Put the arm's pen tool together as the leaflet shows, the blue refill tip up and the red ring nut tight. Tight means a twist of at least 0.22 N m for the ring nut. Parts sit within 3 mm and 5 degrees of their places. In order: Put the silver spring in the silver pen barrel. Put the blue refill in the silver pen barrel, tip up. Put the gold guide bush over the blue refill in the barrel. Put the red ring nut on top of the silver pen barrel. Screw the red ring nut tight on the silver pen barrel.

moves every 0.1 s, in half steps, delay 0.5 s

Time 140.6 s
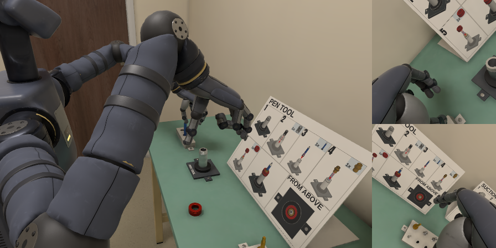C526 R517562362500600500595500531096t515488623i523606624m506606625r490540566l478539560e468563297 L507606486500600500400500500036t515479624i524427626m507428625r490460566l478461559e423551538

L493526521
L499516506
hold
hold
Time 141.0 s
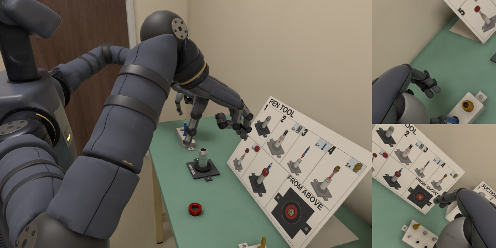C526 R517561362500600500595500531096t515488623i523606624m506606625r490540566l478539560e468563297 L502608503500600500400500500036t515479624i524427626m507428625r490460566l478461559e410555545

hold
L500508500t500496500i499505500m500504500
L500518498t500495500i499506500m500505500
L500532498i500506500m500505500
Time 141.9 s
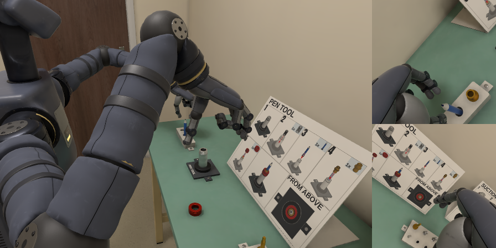C526 R517562362500600500595500531096t515488623i523606624m506606625r490540566l478539560e468563297 L501613504500600500400500500028t515475624i523432626m507432625r490460566l478461559e408557546

L500512500t500496500i500506500m500505500
Lt500496500i500506500m500505500
Lt500496500i500506499m500505500
Lt500501500i500502499m500503500
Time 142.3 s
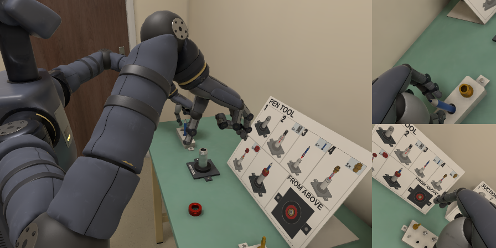C526 R517561362500600500595500531096t515488623i523606624m506606625r490540566l478539560e468563297 L501624504500600500400500500015t515470624i524440626m507439625r490460566l478461559e409562546

Lt501495499i499503499m499502499
Lt501490497i499504499m499503498r500500497l501500498
L500498500t501486496i498505498m499504497
L500484500i498506497r500500497l501500497
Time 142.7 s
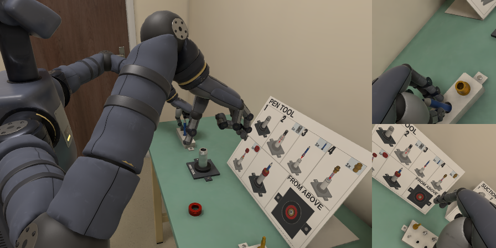C526 R517562362500600500595500531096t515488623i523606624m506606625r490540566l478539560e468563297 L501626504500600500400500500007t515467625i524446626m507444626r490460566l478461559e410562546

L500468500i498507497m500506497r500500497e498480498
L501450492i499507498l501500498
L505438479r500500497l500500498
L515438449
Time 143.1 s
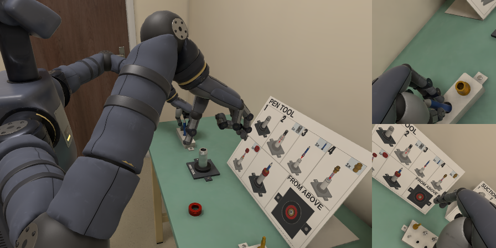C526 R517562362500600500595500531096t515488623i523606624m506606625r490540566l478539560e468563297 L501626504500600500400500500005t515466624i524447626m506445625r490460564l479461558e410562546

L523446422r500499497l500500498
L528458405e569468461
L530468401r500499497l500499498e570466455
L527474399e571470449
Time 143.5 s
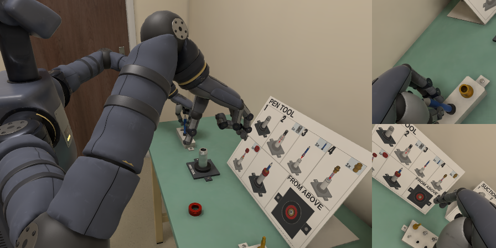C526 R517562362500600500595500531096t515488623i523606624m506606625r490540566l478539560e468563297 L502618503500600500400500500004t515465624i524448626m506445625r490460561l479461555e410558546

L527476399e570472443
L528480401r500499499l500499499
L528484403
L527494407
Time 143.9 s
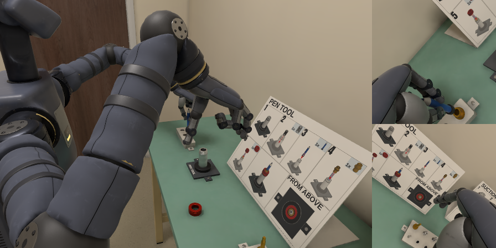C526 R517562362500600500595500531096t515488623i523606624m506606625r490540566l478539560e469563297 L507607486500600500400500500004t515465624i524449626m506445625r490459558l479460553e423551538

L524500416e550492440
L517502437e535492452
L510502460e522494468
L505502481
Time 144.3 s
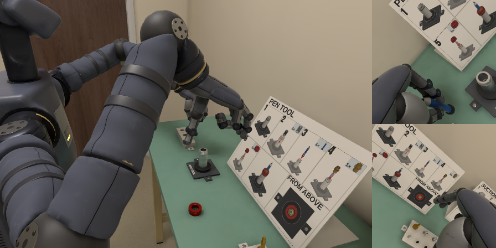C526 R517561362500600500595500531096t515488623i523606624m506606625r490540566l478539560e469563297 L514602461500600500400500500004t515465624i524449626m506445625r490458556l478459551e438546525

hold
hold
hold
L500502500
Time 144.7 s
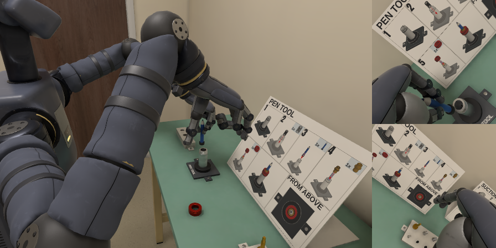C526 R517562362500600500595500531096t515488623i523606624m506606625r490540566l478539560e469563297 L518602447500600501400500500004t515465624i524449626m506445625r490458556l478459551e447545514

L500506498498500500500
L500510498
L500512500
L500516500
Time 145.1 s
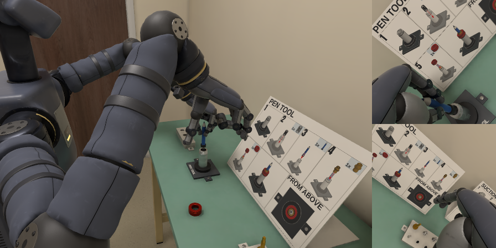C526 R517562362500600500595500531096t515488623i523606624m506606625r490540566l478539560e468563297 L518602446500600500400500500004t515465624i524449626m506445625r490458556l478459551e448545513

L500522500
L500528500
L498532500
L498530500
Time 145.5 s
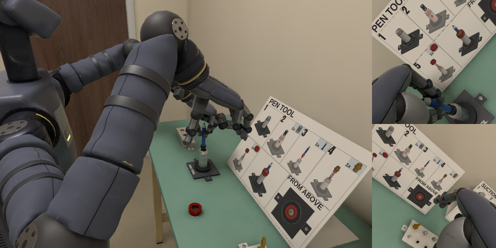C526 R517562362500600500595500531096t515488623i523606624m506606625r490540566l478539560e468563297 L518604446500600500400500500004t515465624i524449626m506445625r490458556l478459551e448546513

L500524500
L500516500t502488497r500499499
L500510500
hold
